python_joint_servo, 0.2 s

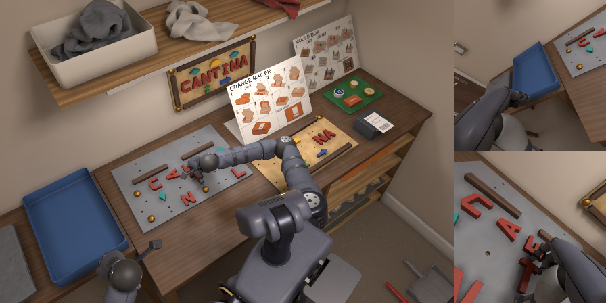R joints 76 43 -77 108 45 -88 77, 580 -181 29, 0 0 -100, 96 -27 0, 41, tips 15 8 124, 15 86 125, 7 44 74, -10 40 66, -21 39 60. L joints 116 82 -68 135 97 -99 53, 360 300 253, 0 0 -100, -100 0 0, 96, tips 15 12 123, 21 -106 124, 4 -106 125, -13 -107 122, -28 -104 102. Torso joints 572. Base. Camera -139 368 1246, 45 -46 -76, -74 -67 -3
right.servo_j([1.326, 0.747, -1.348, 1.880, 0.785, -1.538, 1.352])
right.gripper.move(0.041)
right.move_thumb(0.015, 0.008, 0.124)
right.move_index(0.015, 0.086, 0.125)
right.move_middle(0.007, 0.044, 0.074)
right.move_ring(-0.010, 0.040, 0.066)
right.move_little(-0.021, 0.039, 0.060)
left.servo_j([2.023, 1.424, -1.191, 2.348, 1.687, -1.724, 0.927])
left.gripper.move(0.096)
left.move_thumb(0.015, 0.012, 0.123)
left.move_index(0.021, -0.106, 0.124)
left.move_middle(0.004, -0.106, 0.125)
left.move_ring(-0.013, -0.107, 0.122)
left.move_little(-0.028, -0.104, 0.102)
torso.move(0.572)
base.move(0.000, 0.000, 0.000)

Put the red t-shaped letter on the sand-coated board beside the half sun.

right.gripper.move(0.035)
right.move_thumb(0.015, 0.012, 0.124)
right.move_index(0.015, 0.081, 0.125)
